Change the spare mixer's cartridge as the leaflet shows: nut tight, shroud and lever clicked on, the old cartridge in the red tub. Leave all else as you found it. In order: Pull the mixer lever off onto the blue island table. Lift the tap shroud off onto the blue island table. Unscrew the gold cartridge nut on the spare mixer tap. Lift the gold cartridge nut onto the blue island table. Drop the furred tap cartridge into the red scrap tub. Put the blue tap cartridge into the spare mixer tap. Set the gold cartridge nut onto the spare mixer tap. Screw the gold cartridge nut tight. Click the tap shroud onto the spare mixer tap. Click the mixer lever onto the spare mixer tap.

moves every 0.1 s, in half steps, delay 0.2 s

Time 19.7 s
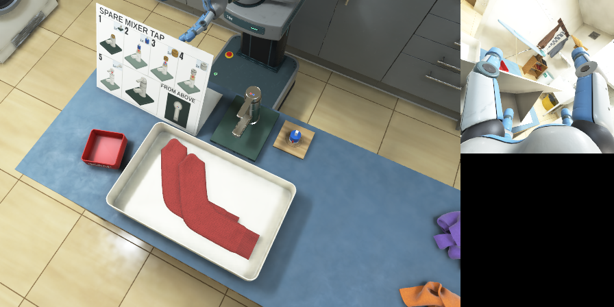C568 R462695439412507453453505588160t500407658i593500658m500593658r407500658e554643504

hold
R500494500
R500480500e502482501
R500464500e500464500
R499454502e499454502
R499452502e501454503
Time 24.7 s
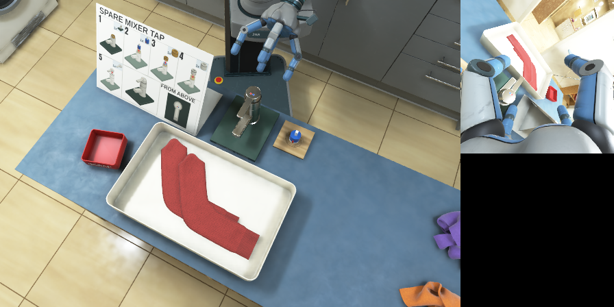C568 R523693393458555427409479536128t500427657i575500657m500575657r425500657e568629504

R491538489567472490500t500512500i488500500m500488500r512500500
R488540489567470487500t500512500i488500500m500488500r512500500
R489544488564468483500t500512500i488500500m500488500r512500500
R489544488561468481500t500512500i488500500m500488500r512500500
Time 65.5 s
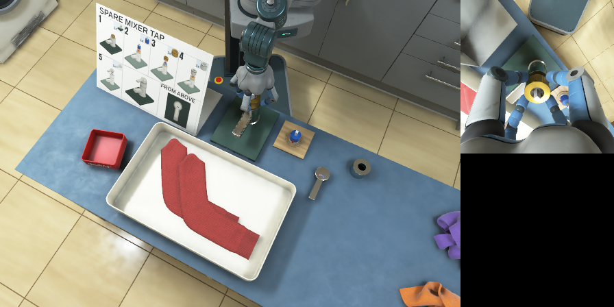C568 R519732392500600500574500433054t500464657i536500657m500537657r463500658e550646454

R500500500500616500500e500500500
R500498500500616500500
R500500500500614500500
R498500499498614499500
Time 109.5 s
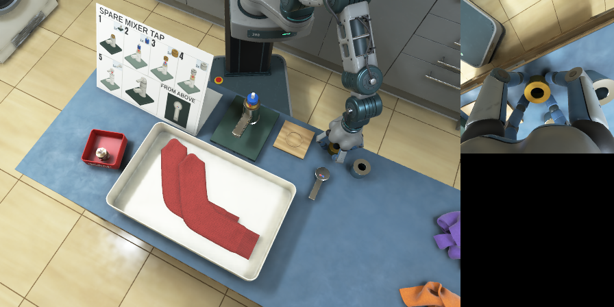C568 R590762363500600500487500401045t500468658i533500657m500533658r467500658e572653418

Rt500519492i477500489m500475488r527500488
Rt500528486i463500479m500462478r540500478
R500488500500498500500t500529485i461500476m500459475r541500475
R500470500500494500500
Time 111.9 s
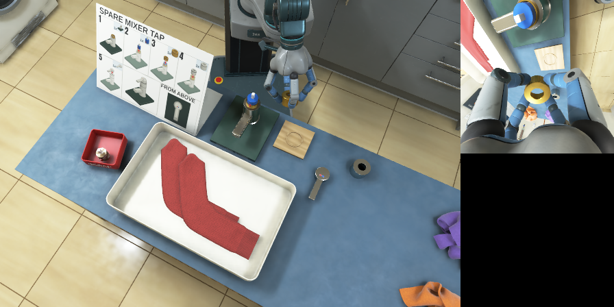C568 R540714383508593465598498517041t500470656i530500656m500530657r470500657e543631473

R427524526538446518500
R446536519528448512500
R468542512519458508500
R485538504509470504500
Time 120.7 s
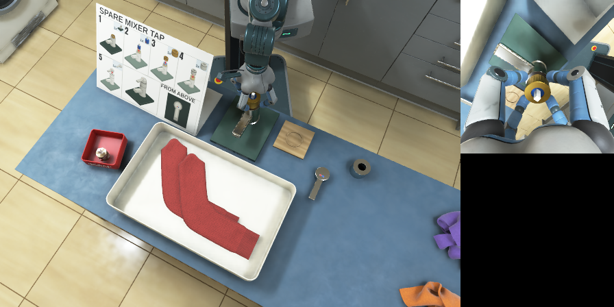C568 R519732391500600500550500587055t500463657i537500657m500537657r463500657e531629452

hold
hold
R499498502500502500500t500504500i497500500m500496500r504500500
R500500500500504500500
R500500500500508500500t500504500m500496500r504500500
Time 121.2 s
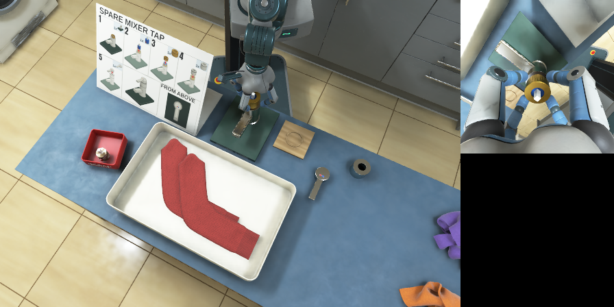C568 R519732391500600500549500587055t500463657i537500657m500537657r463500657e531629452

R500500500500516500500t500504500i497500500m500496500r504500500
R500500500500538500500t500504500i497500500m500496500r504500500
R500500500500564500500t500499500m500499500r504500500
R500500500500588500500t500501500i501500501r501500500
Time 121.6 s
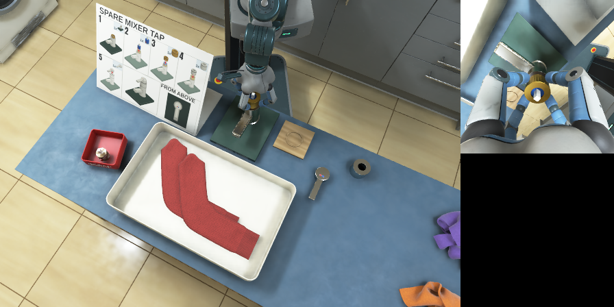C568 R519732392500600500557500582045t500468657i533500657m500533657r468500657e531629452

R500500500500606500500t500511496i485500495m500483494r516500494
R500500500500614500500t500522490i469500485m500468484r531500484
R500500500500614500500t500528485i459500476m500459475r541500475
R500500500500614500500i461500476
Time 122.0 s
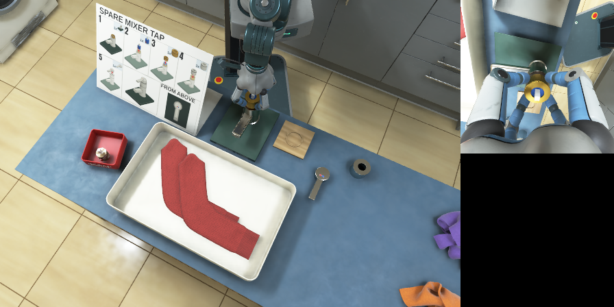C568 R519732391500600500596500529043t500469657i532500657m500531657r470500657e535629452

R500498500500614500500
R500498500500614500500t500526487
R500498500500614500500i462500477
R500498500500614500500
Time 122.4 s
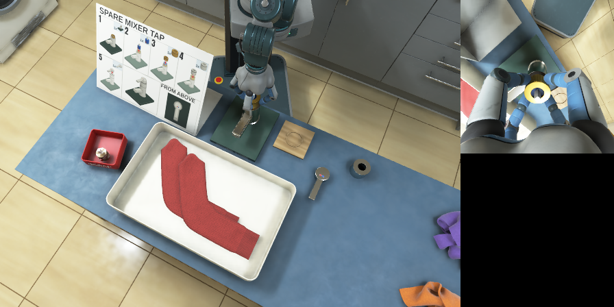C568 R519732391500600500586500449041t500470656i531500656m500530657r471500657e538629451

R500498500500614500500e521502494
R500498500500614500500
R500498500500616500500
R500498500500614500500
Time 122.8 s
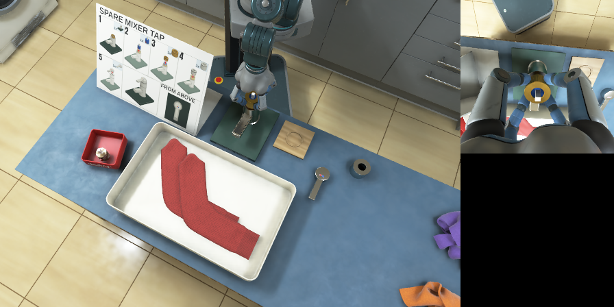C568 R519732392500600500520500402041t500470656i531500657m500530657r471500657e542630450

R501498498500614500500
R501498498500614500500
R501498498500614500500
R501498498498614499500
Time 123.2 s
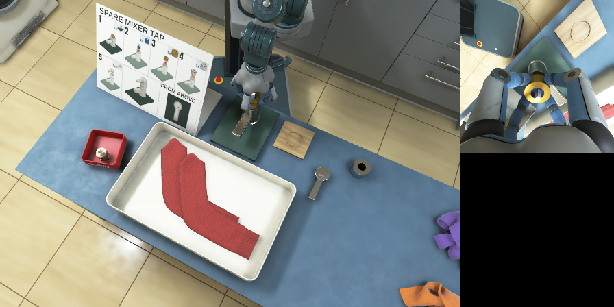C568 R519732392500600500440500420041t500470656i531500656m500530657r470500657e543630449

R501498498498614499500
R501498498500614500500
R501498498500616500500
R501498498500616500500
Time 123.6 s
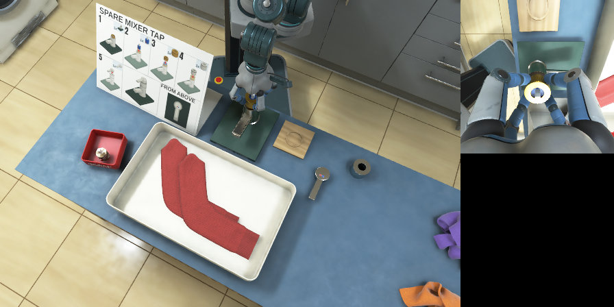C568 R519732392500600500401500490041t500470656i531500656m500530657r470500657e545631449

R498498499498614499500
R498498499497614501500
R498498499499612502500
R498498499500598500500
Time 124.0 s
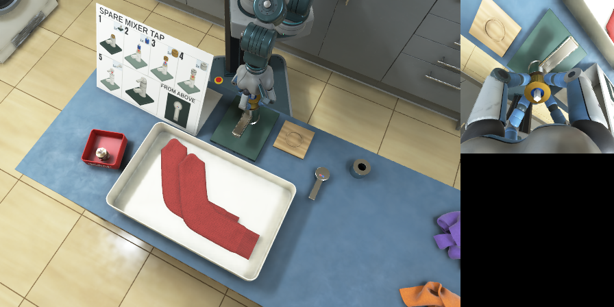C568 R519732392500600500426500567041t500470656i531500656m500530657r470500657e546631449

R498498499500580500500
R498498499500548500500
hold
hold
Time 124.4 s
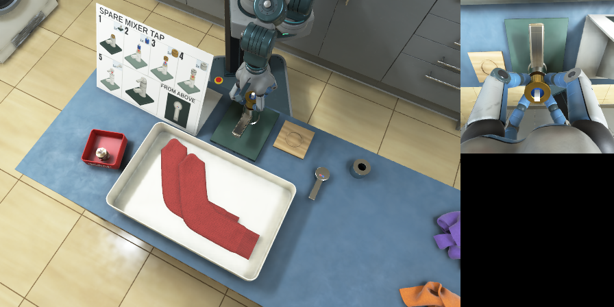C568 R519732392500600500482500598041t500470656i531500656m500530657r470500657e546631448

hold
R500498500499496502500t500513494i479500490m500478490r522500490
R500498500499494502500t500501500i499500500m500501500r499500500
R498498499500490500500t500498500i502500500m500502500r498500500
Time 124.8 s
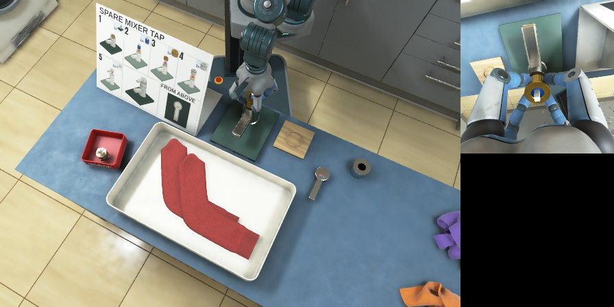C568 R519732392500600500485500599041t500470656i531500657m500530657r470500657e546631448

R498498499500484500500t500496500i504500500m500504500r496500500
R500500500500462500500
R502500501500436500500t500498500i502500500
R500500500500410500500m500502500r498500500
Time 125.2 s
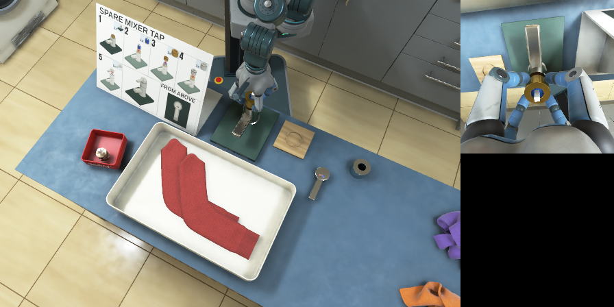C568 R519732391500600500471500596049t500466656i534500657m500534657r466500657e546631448

R499500502500394500500t500499500i501500500r497500500
R499502502500388500500t500498500m500502500
R500500500500386500500t500498501i502500501e498502499
R500500500501386498500
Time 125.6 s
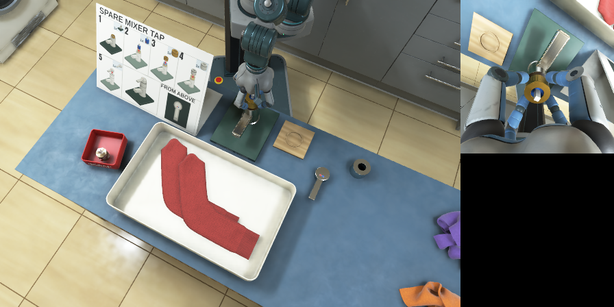C568 R519732392500600500415500552052t500465656i536500657m500536657r464500657e545631449

R502500501500386500500
R500500500500386500500
R500500500502386501500
R500500500502386501500
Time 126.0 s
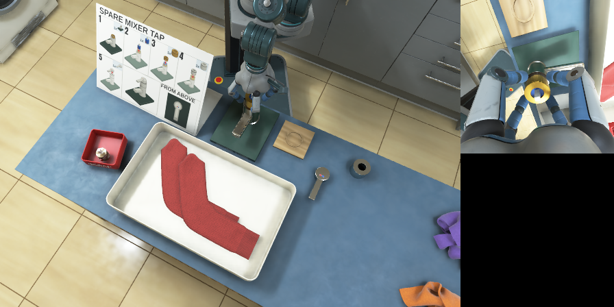C568 R519732392500600500404500472054t500463657i537500658m500537657r463500657e544631449

R500500500500386500500
R498500499500386500500
R498500499500386500500
R500500500500386500500
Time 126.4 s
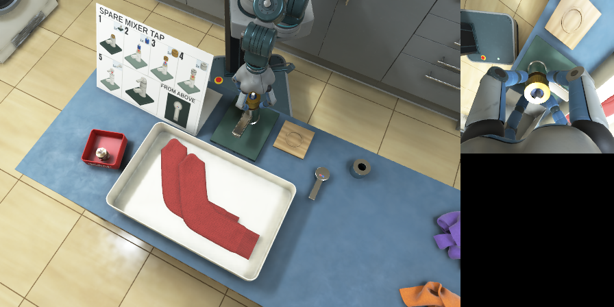C568 R519732391500600500466499406054t500463657i537500658m500537657r463500657e543630450

R500500500500386500500e494498501
R499500502502386501500
R502500501502386501500
R500500500500386500500
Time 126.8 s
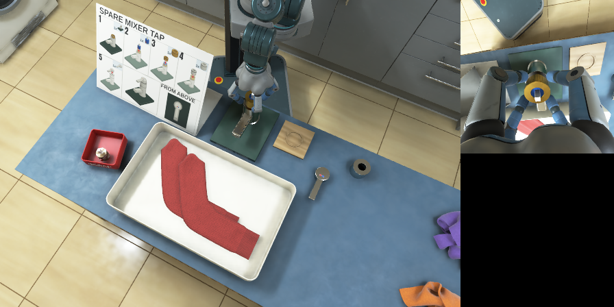C568 R519732392500600500546500411054t500463657i537500658m500537657r463500657e541630450

R500498500500384500500
R500500500500384500500
R500500500500386500500
R500500500500386500500
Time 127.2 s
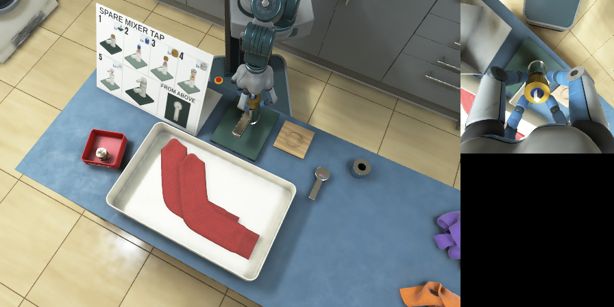C568 R519732392500600500594500466054t500463657i537500658m500537657r463500657e537629451

R500500500500386500500e488500504
R500500500500386500500
R500500500500390500500
R500500500500402500500
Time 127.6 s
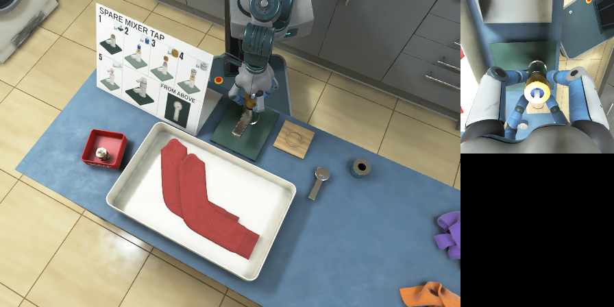C568 R519732392500600500583500555054t500463657i537500658m500537657r463500657e534629452

R499500502500420500500
R500500500500454500500
R500498500500484500500
hold
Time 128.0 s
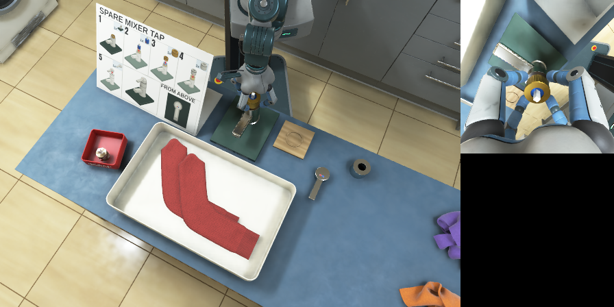C568 R519732392500600500549500587054t500463657i537500658m500537657r463500657e531629452

R500500500
hold
R500500500500502500500t500505500i494500500m500496500r504500500
R500500500500504500500
R500500500500506500500t500505500i494500500m500496500r504500500
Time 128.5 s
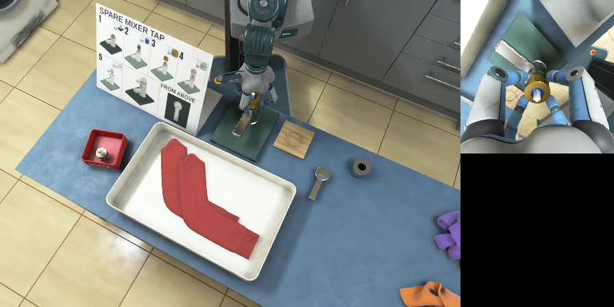C568 R519732392500600500549500587053t500464657i536500658m500536657r464500657e531629452

R500500500500510500500t500505500i494500500m500496500r504500500
R500500500500526500500t500499500i499500499m500496500r504500500
R500500500500550500500t500499500i500500499m500501500r504500500
R500500500500576500500t500511495i483500493m500486494r515500494
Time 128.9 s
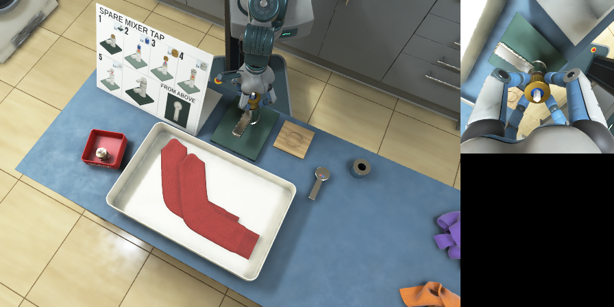C568 R519732392500600500562500579045t500468658i532500658m500532657r468500658e531629452

R500500500500598500500t500523490i467500484m500470485r530500485
R500500500500610500500t500530485i456500474m500459476r541500475
R500498500500614500500t500528486e526500493
R500498500500616500500m500461477
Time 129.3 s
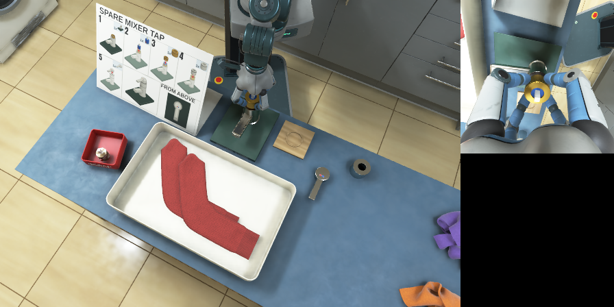C568 R519732392500600500598500519041t500470657i530500657m500530656r470500657e534629451

R500498500500616500500
R500498500500614500500
R500498500500614500500
R500498500500614500500
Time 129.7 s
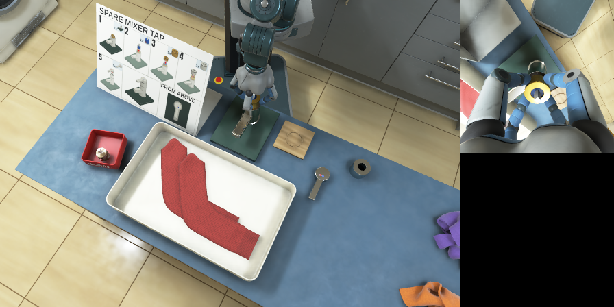C568 R519732392500600500586500448041t500470657i530500657m500530656r470500657e538629450

R500498500500614500500
R500498500500614500500
R500498500500614500500
R500498500500614500500
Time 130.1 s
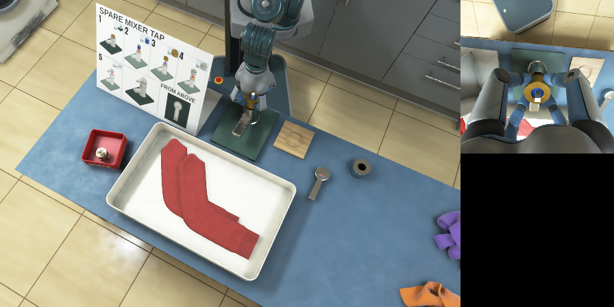C568 R519732392500600500520500402041t500470657i530500657m500530656r470500657e541630450

R500498500500614500500
R500498500500616500500
R500498500500616500500
R500498500500614500500
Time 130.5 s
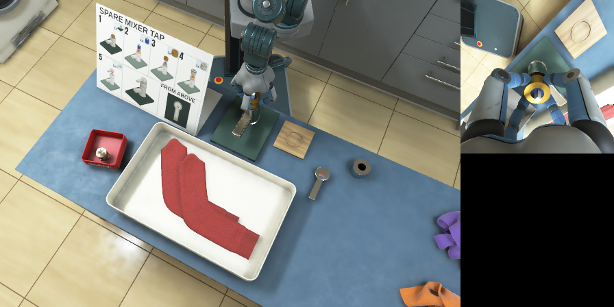C568 R519732392500600500440500420041t500470657i530500657m500530656r470500657e543630449

R500498500500614500500
R500498500500614500500
R500498500500614500500
R500498500500614500500
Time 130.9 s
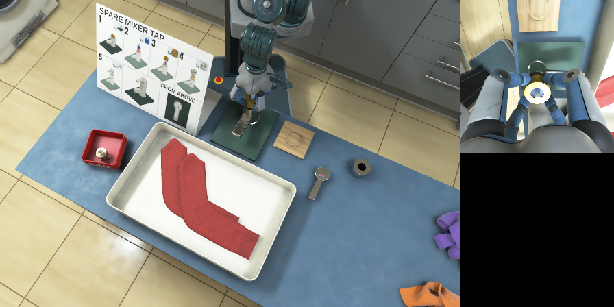C568 R519732392500600500400500490041t500470657i530500657m500530656r470500657e544631448

R500498500500614500500
R500498500499614502500
R500498500499616502500
R500498500500608500500
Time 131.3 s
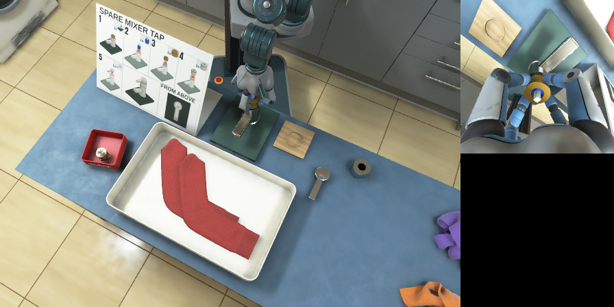C568 R519732392500600500426500567041t500470657i530500657m500530656r470500657e546631448

R500498500500590500500
R500498500500562500500
R500498500500530500500
hold
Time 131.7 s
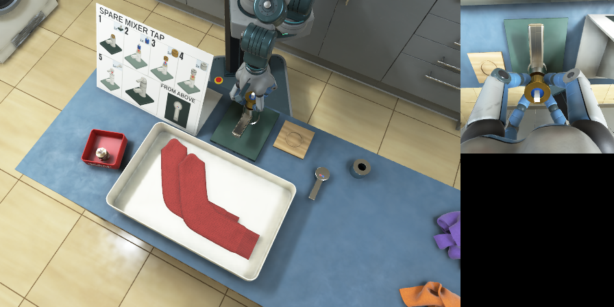C568 R519732392500600500481500598041t500470657i530500657m500530656r470500657e546631448

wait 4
R500496500
hold
hold
R500496500498498499500t500514494i477500489m499479491r522500490
R500496500498496499500t500499500i501500500m500499500r501500500
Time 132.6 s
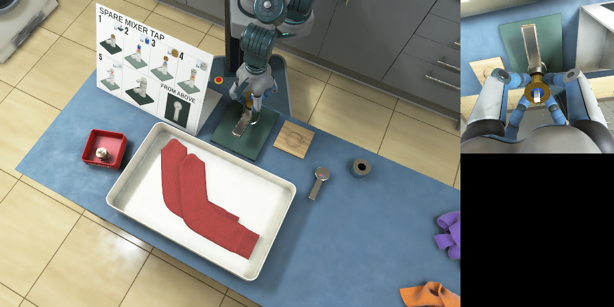C568 R519732392500600500485500599041t500470657i530500657m500530656r470500657e546631448

R500496500500492500500t500498500i502500500m500502500r498500500
R500498500500484500500t500496500i504500500m500504500r496500500
R500500500500462500500t500497500
R499500502500436500500m500502500r497500500
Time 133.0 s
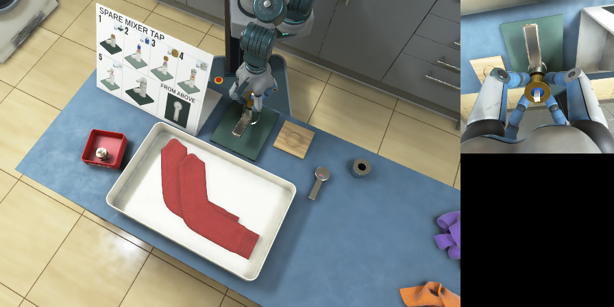C568 R519732391500600500479500598047t500467657i533500658m500533657r467500657e546631448

R500500500500412500500t500498500i503500500
R500500500500396500500t500498500m500502500r498500500
R500500500500388500500r498500500e502502501
R499500502500386500500
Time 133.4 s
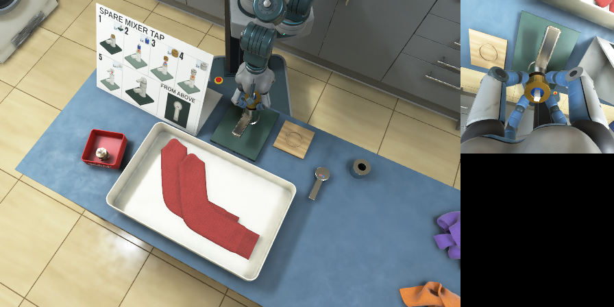C568 R519732392500600500428500569052t500464657i536500657m500535657r464500657e545631449

R500500500500384500500
R500500500500384500500t500499501
R498500499500386500500
R500500500500386500500
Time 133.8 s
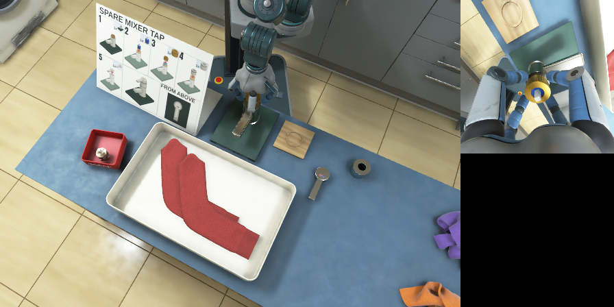C568 R519732391500600500400500492054t500463657i537500657m500537657r463500657e545631449

R500500500500386500500
R500500500500386500500
R500500500500386500500
R500500500500386500500
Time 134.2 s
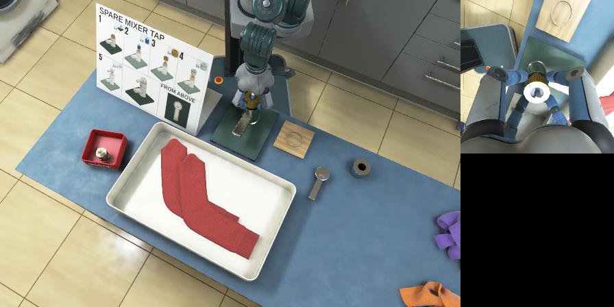C568 R519732392500600500439500421055t500463658i537500657m500537657r463500657e543630449

R499500502502386501500
R500500500502386501500
R500500500500386500500e496498499
R500500500500386500500
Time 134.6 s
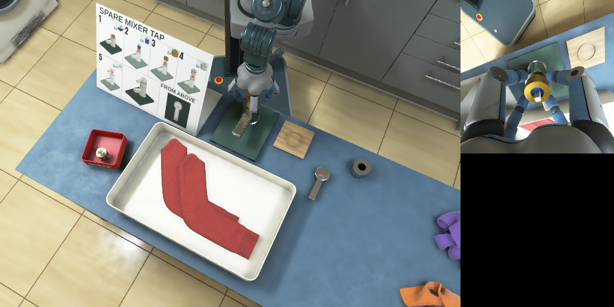C568 R519732392500600500517500402055t500463658i537500657m500537657r463500657e541630450

R500500500500386500500
R500500500500386500500
R498500499500386500500
R500500500500386500500
